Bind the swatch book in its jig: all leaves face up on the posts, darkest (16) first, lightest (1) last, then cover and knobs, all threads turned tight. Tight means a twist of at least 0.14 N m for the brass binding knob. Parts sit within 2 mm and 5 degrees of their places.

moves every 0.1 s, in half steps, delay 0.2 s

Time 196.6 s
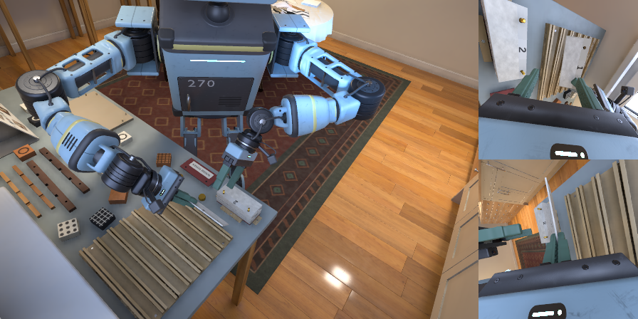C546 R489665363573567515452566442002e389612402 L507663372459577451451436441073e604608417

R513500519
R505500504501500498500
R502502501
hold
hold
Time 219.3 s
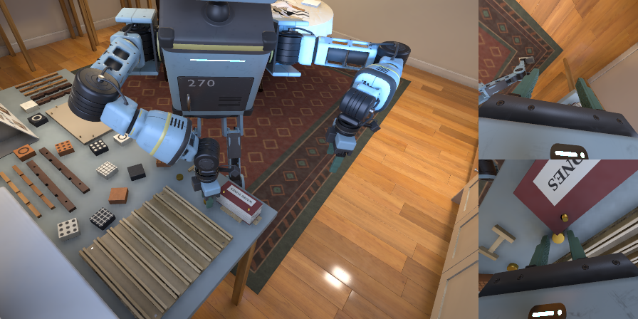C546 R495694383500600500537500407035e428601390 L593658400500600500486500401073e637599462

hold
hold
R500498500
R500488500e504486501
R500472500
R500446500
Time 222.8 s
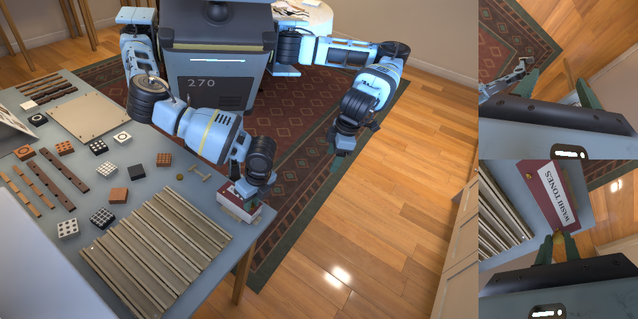C546 R528675366500600500578500562023e457604393 L593658400500600500486500401073e638599462

R500508500
hold
hold
hold
hold
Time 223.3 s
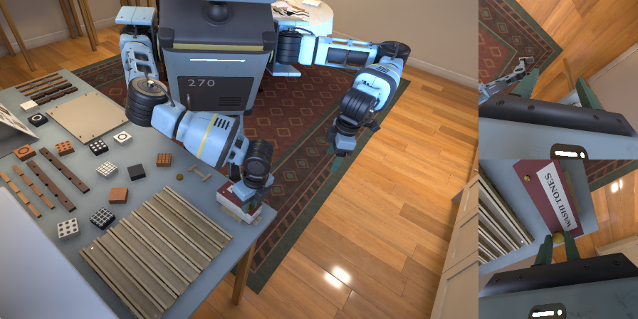C546 R528678367500600500579500562023e457606393 L593658400500600500486500401073e638599462

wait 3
R500502500502548501500
R500502500502596501500e506490502
R500502500500612500500
R500502500500616500500
R500502500500616500500
R500502500499614502500
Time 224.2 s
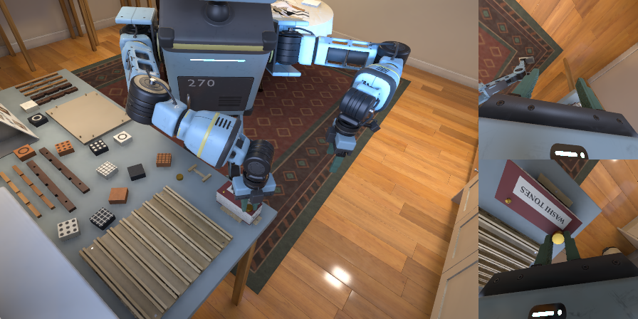C546 R528678367500600500599500511023e458604393 L593658400500600500486500401073e637599462

R500502500499616502500
R500502500499616502500
R500502500499616502500e506486502
R502502501499614502500
R502502501500614500500
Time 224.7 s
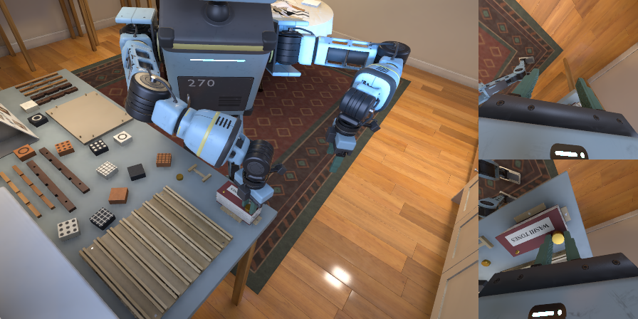C546 R527678367500600500555500416023e458603393 L592658400500600500486500401073e637599462

R501502498500616500500
R501502498499616502500
R501502498499614502500e509484505
R501502498499616502500
R501502498499616502500
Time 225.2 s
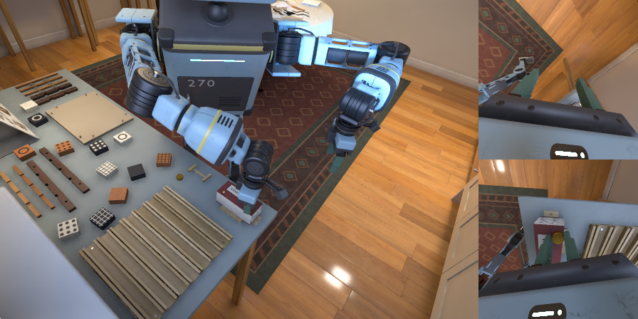C546 R528678367500600500452500412023e459600394 L592658400500600500486500401073e638599462

R500502500499616502500
R500502500499614502500
R498502499499614502500
R498502499500614503500
R498502499500616503500e516482509
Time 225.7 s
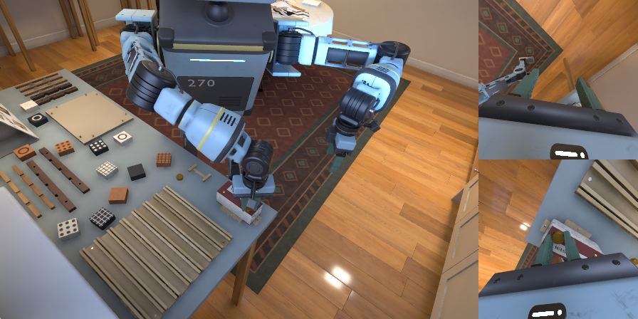C546 R528678367501600500401501512023e461595395 L593658400500600500486500401073e638599462

R498502499500616503500
R498502499500616503500
R498502499500608503510
R497502500500568503500
R500502500500524503500
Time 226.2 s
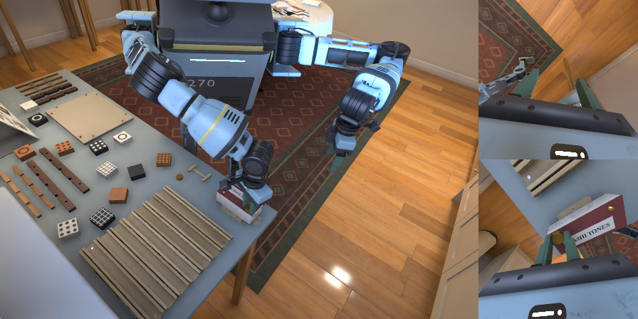C546 R528679367501600500454501589023e464591397 L593658400500600500486500401073e638599462

R502500501
R500500503500490500500
R499500502501448498500e476528485
R498500499501406498500
R498500496500386500500
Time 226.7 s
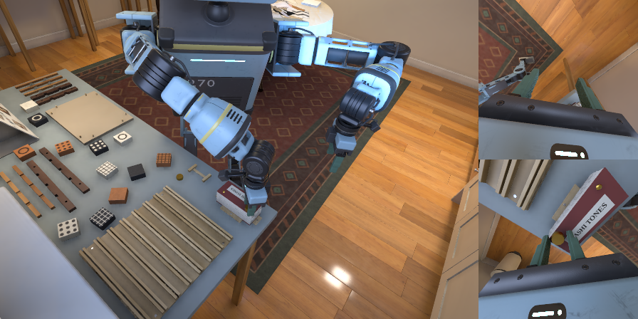C546 R528679367500600500481500598033e465590398 L593658400500600500486500401073e638599462

R501498498500382500500
R503500500501382498500
R500500500501382498500
R500500500500382500500
R500500500500380500500
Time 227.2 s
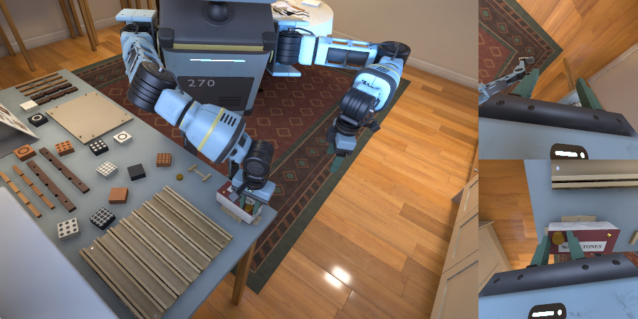C546 R528679367500600500407500536033e460597395 L593658400500600500486500401073e638599462

R500500500501380498500
R500500500501382498500
R500500500500382497500
R500500500500380500500
R500500500500380500500
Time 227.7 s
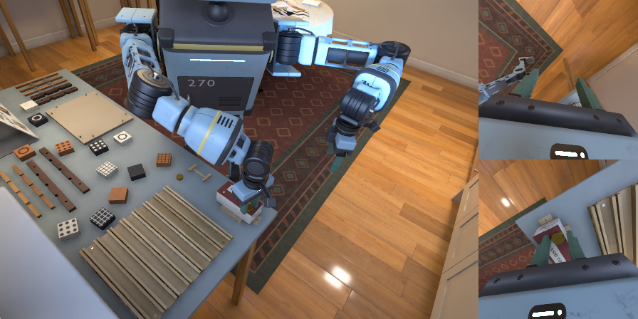C546 R528679367500600500427500432033e459601394 L593658400500600500486500401073e638599462

R502502501501382498500
R500500500501382498500
R500500500500382500500e500502500
R500500500500380500500
R500500500501382498500
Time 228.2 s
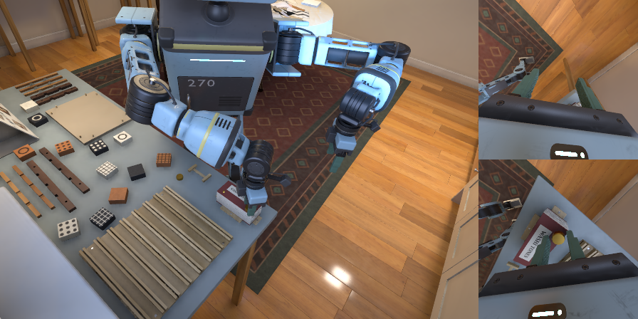C546 R528679367500600500530500405033e457605393 L593658400500600500486500401073e638599462

R500500500501382498500
R500500500500382500500
R500500500500384500500
R500500500500386500500
R500500500500386500500
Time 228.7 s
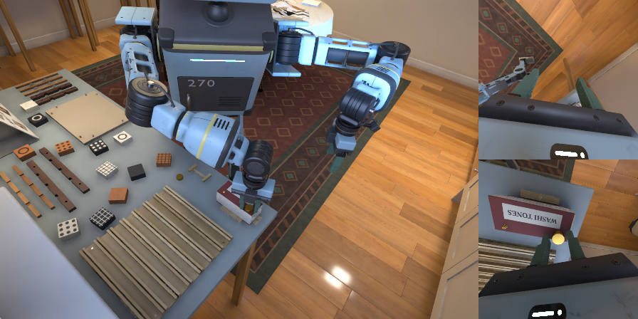C546 R528679367500600500599500485033e457606393 L592658400500600500486500401073e637599462

R500500500500390500480
R500500500500426500500e502496501
R500500500500470500500
hold
R500500500500504500500
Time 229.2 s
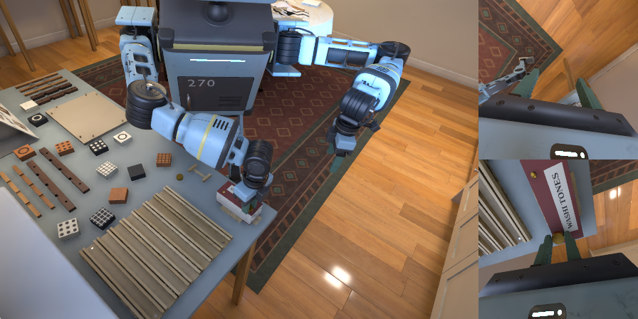C546 R528679367500600500569500572024e456607393 L593658400500600500486500401073e638599462

R500500500502538501500
R500500500500584500500
R500500500500608500500
R500500500500612500500
R500500500500614500500
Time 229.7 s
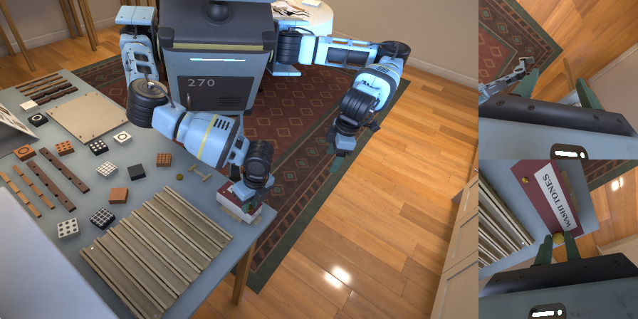C546 R528679367500600500586500550024e457607393 L593658400500600500486500401073e637599462

R500500500500618500500
R500500500499618502500e504488501
R500500500499618502500
R500500500499618502500
R500500500500620500500
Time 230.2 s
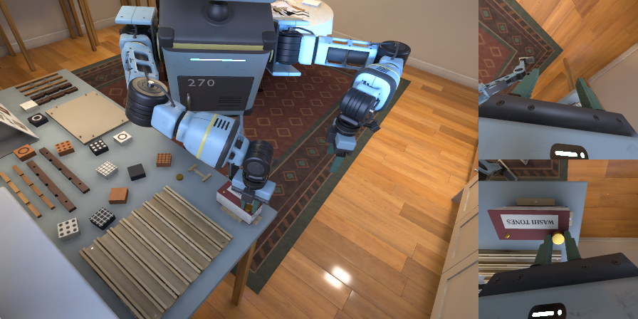C546 R528679367500600500585500447024e457605393 L592658400500600500486500401073e637599462

R500500500500620500500
R500500500500620500500e507486501
R500500500499620502500
R500500500499620502500
R500500500500618500500
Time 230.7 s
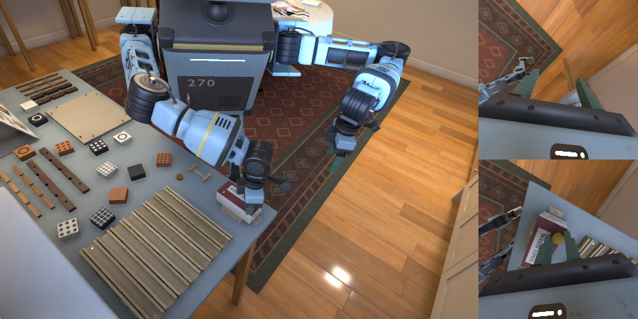C546 R528679367500600500489500401024e458603393 L592658400500600500486500401073e637599462

R500500500500618500500
R500500500499618502500
R500500500499620502500
R500500500500620503500e508484507
R500500500500618503500
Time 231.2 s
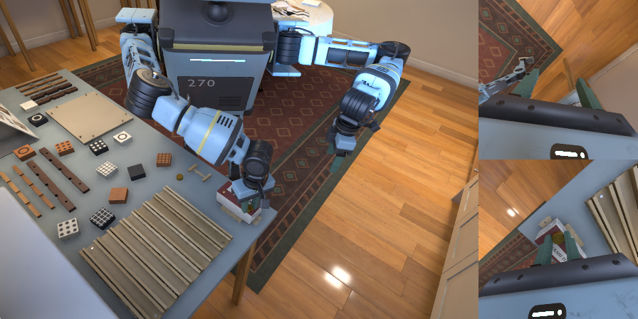C546 R528679367501600500406500466024e459600394 L593658400500600500486500401073e637599462

R500500500499620502500
R500500500499620502500
R500500500502618501500
R500500500502618501510
R499500502500588503509
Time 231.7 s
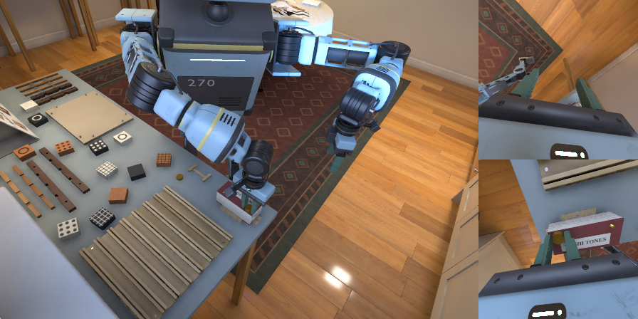C546 R528679367500600499429501570024e460597395 L593658400500600500486500401073e637599462

R499500502500540503500
hold
hold
hold
hold
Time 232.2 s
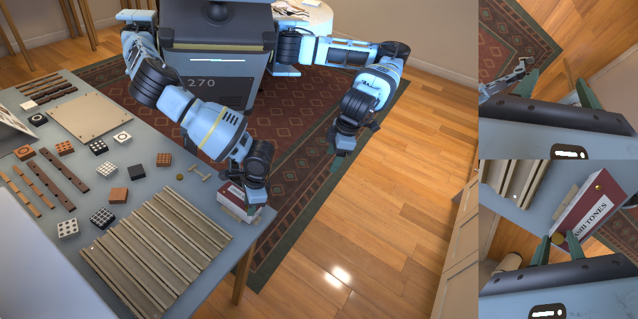C546 R528679367499600500483500599033e462595396 L593658400500600500486500401073e637599462

hold
R500500500501450498500e500498500
R500500500501400498500
R500500500500382497500
R500500500500382500500
R498500499500382500500
R501500498501382498500
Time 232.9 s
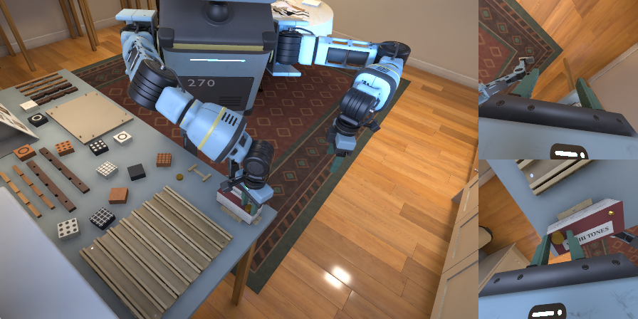C546 R528679367500600500431500572033e461596395 L593658400500600500486500401073e637599462

R500502500501382498500
R500502500500382500500
R500500500500382500500
R502500501501380498500
R500500500501380498500
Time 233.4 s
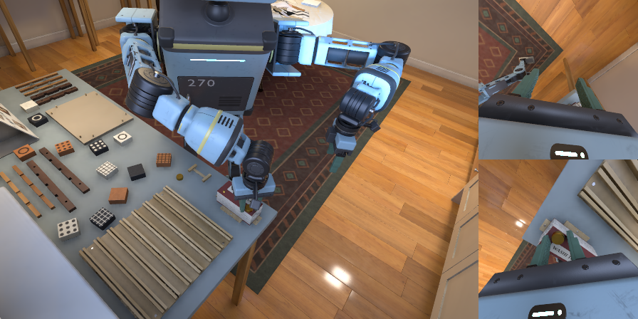C546 R528679367500600500405500470033e459600394 L593658400500600500486500401073e637599462

R500500500500380500500
R500500500500382500500
R500500500501382498500e496502499
R498500499501382498500
R500500500501382498500
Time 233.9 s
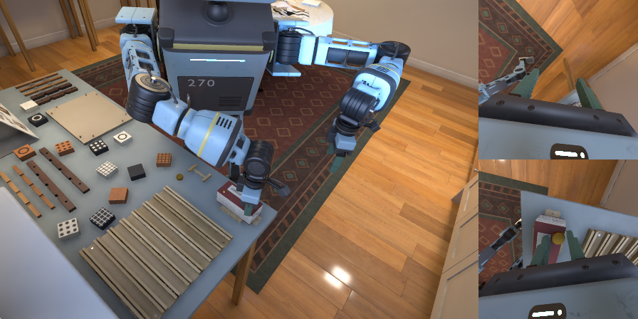C546 R528679367500600500486500401033e458604393 L593658400500600500486500401073e637599462

R500500500500380500500
R500500500500382500500
R500500500501384498500
R500500500501386498500
R500500500500386500500
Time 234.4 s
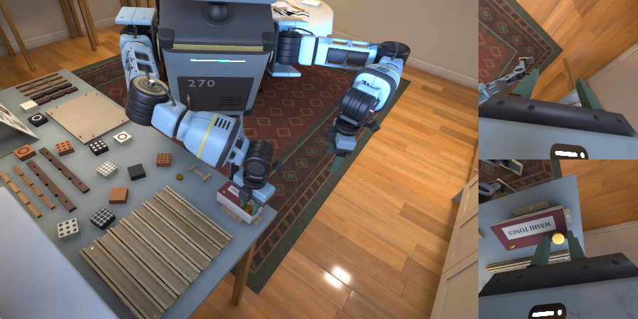C546 R528679367500600500583500444033e457605393 L593658400500600500486500401073e638599462

R502500501500386500500
R502500501500386500500e502500501
R500502500500388500480
R500500500500420500500
R500502500502468501500
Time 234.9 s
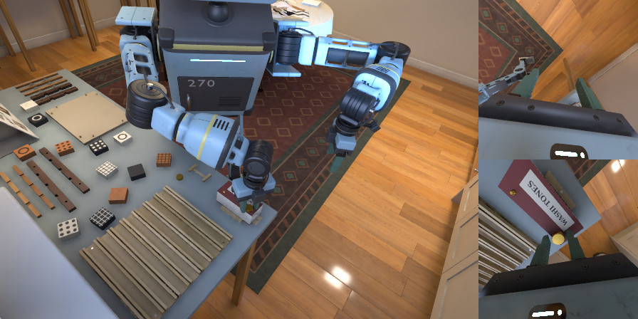C546 R528679367500600500589500546033e456607393 L593658400500600500486500401073e638599462

hold
hold
R500500500500534500500
R500500500500580500500
R500500500500606500500
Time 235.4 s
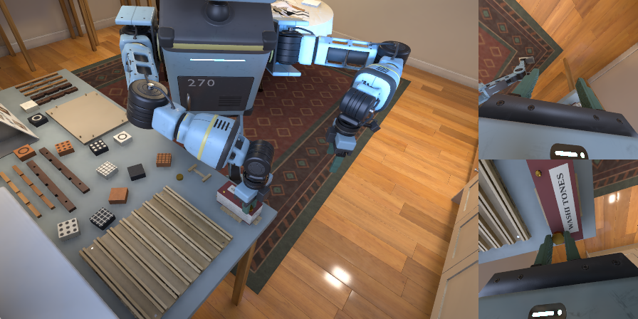C546 R528679367500600500567500574023e457608393 L593658400500600500486500401073e637599462

R500500500500612500500
R500500500499614502500e502488501
R498500499499612502500
R498500499499614502500
R498500499499618502500
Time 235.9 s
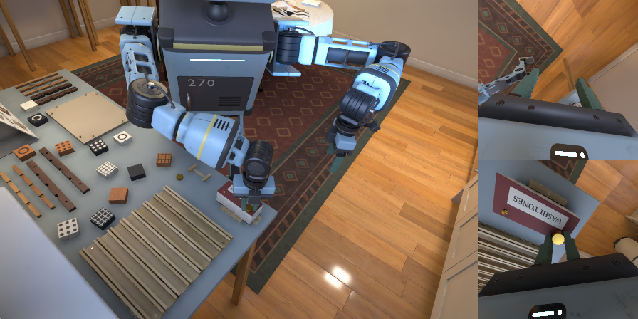C546 R528679367500600500600500491023e457606393 L593658400500600500486500401073e637599462

R500500500499618502500
R500500500500618500500
R500500500500620500500e504488501
R500500500499620502500
R500500500499620502500
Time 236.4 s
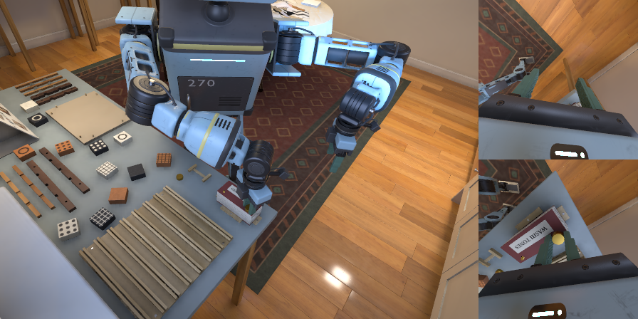C546 R528679367500600500538500407023e457605393 L593658400500600500486500401073e637599462

R500500500500620500500
R500500500499618502500
R499500502499618502500
R499502502499618502500e506486502
R500502500500618500500
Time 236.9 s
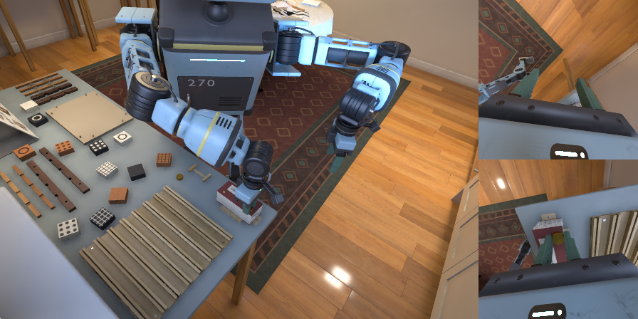C546 R528679367500600500433500426023e458602394 L593658400500600500486500401073e637599462

R500500500499620502500
R500500500500620503500
R500502500502620501500
R500500500500618500500e512482505
R500500500500618503500
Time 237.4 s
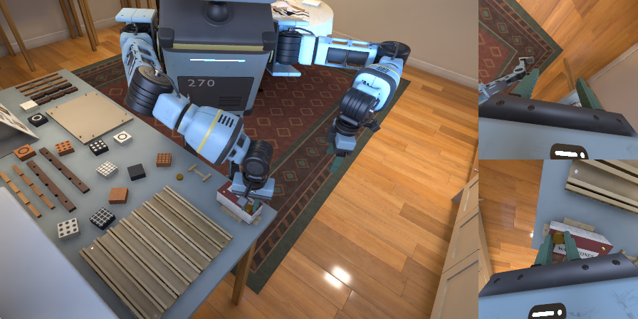C546 R528679367500600500404500528023e459599394 L593658400500600500486500401073e637599462

R500502500500620503500
R500500500500598500510
R500500500500550500500
hold
R500500500
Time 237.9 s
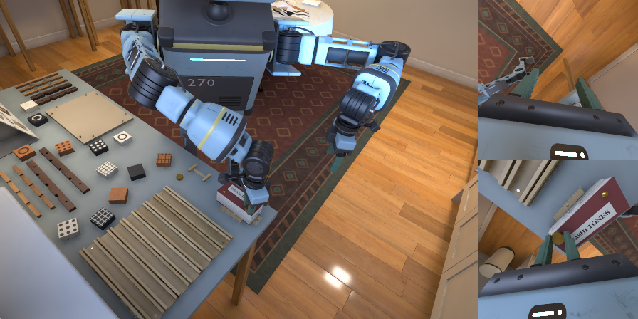C546 R528679367500600500477500597026e462595395 L593658400500600500486500401073e637599462

R500500500500476500500
R500500500500430500500
R500500500501394498500
R500500500501382498500
R500500500500382500500
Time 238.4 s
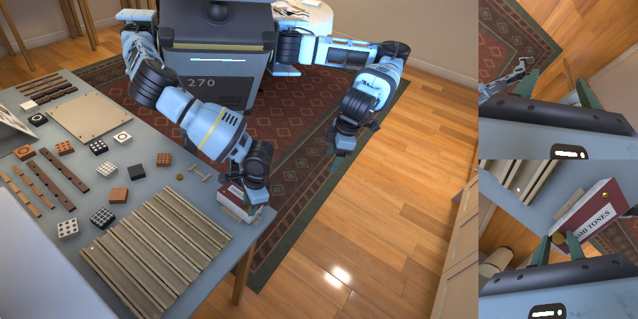C546 R528679367500600500461500592033e461596395 L593658400500600500486500401073e637599462

R500502500500382500500
R500502500500380500500
R501500498501382498500
R500500500501382498500
R500500500500382500500e496506499
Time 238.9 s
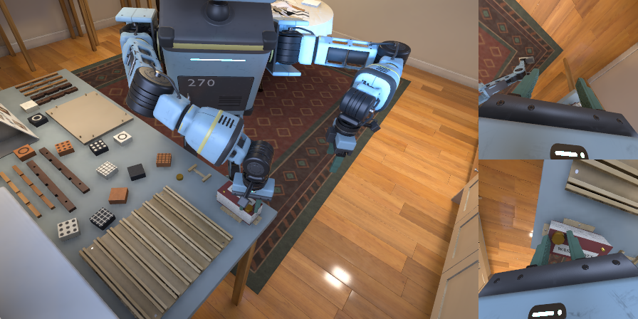C546 R528679367500600500400500505033e459600394 L593658400500600500486500401073e637599462

R500500500500382500500
R502500501501380498500
R500500500501380498500
R500500500500382500500
R500500500500382500500
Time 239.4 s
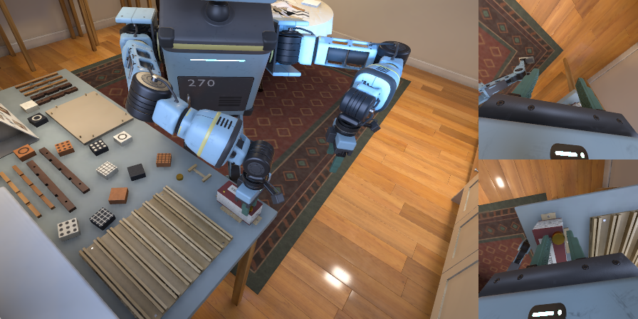C546 R528679367500600500452500412033e458603393 L593658400500600500486500401073e638599462

R500500500501380498500e498502499
R500500500501380498500
R500500500500382500500
R500500500500382500500
R500500500501384498500
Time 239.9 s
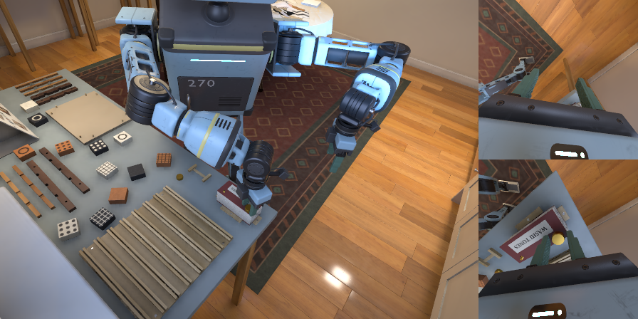C546 R528679367500600500558500419033e457605393 L593658400500600500486500401073e638599462

R500500500501388498500
R500500500500386500500
R500500500500386500500
R500500500500388500500
R500502500500398500480
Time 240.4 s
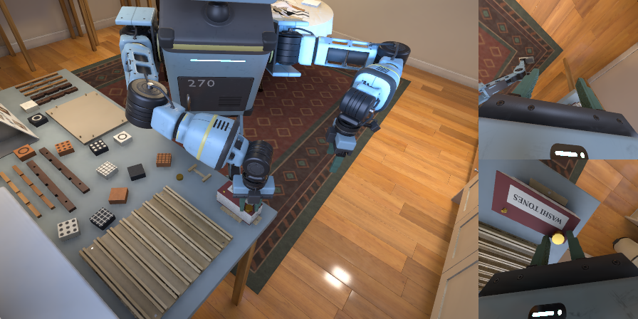C546 R528679367500600500599500514033e456607393 L593658400500600500486500401073e638599462

R500500500500438500500
hold
hold
hold
hold
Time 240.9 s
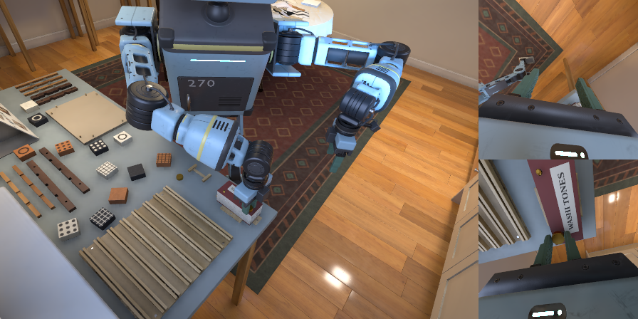C546 R528679367500600500567500574024e456608393 L593658400500600500486500401073e638599462

R500500500500548500500e504490501
R500500500500594500500
R500500500500610500500
R500500500500614500500
R500500500500614500500
R500500500499614502500
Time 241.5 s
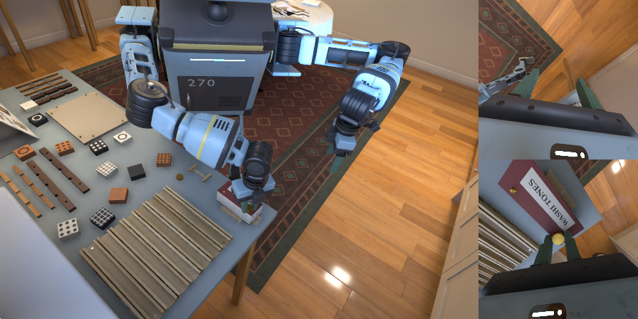C546 R528679367500600500596500527024e457607393 L593658400500600500486500401073e637599462

R500500500499614502500
R500500500500618500500
R500500500500618500500e504488501
R500500500502618501500
R500500500500620503500
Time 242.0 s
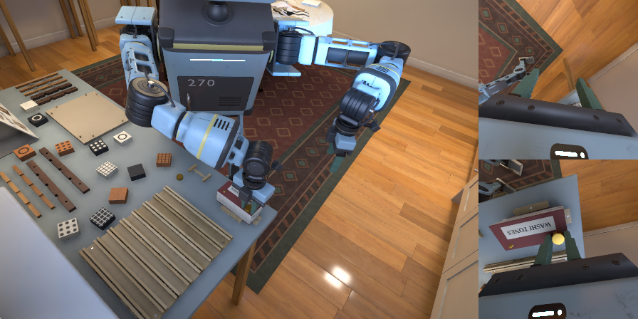C546 R528679367500600500569500428024e457606393 L593658400500600500486500401073e637599462

R500500500499620502500
R500500500500618500500
R500500500500618500500
R500500500499620502500e506486502
R500500500499618502500
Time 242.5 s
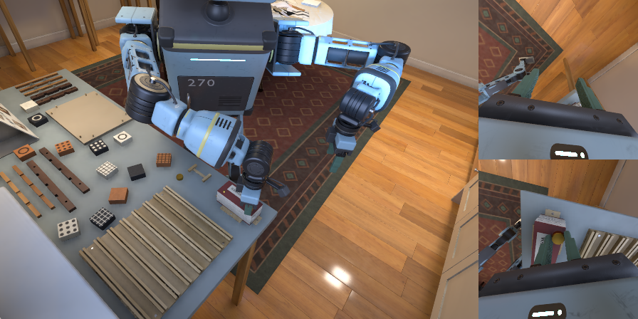C546 R528679367500600500455500411024e458603393 L593658400500600500486500401073e637599462

R500500500500618500500
R500500500499618502500
R500500500499620502500e510486503
R500500500499620502500
R500500500500620503500
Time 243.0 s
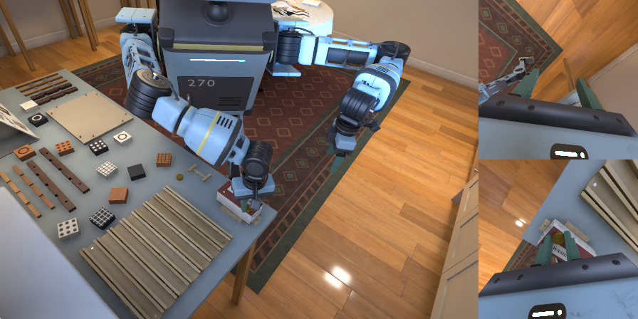C546 R528679367500600500400500490024e459601394 L593658400500600500486500401073e637599462

R500500500502618501500
R500500500502620501500e510482506
R500500500500618503510
R500500500500584503509
R500500500500536500500
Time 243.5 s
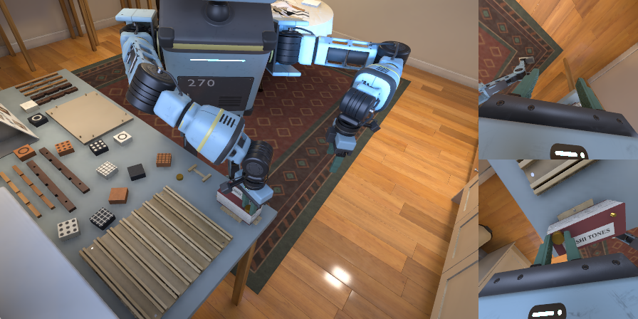C546 R528679367501600500458500591024e462596395 L592658400500600500486500401073e637599462

hold
R497500500500498500500
R499500502502464501500
R500500500502416501500
R501500498500388500500
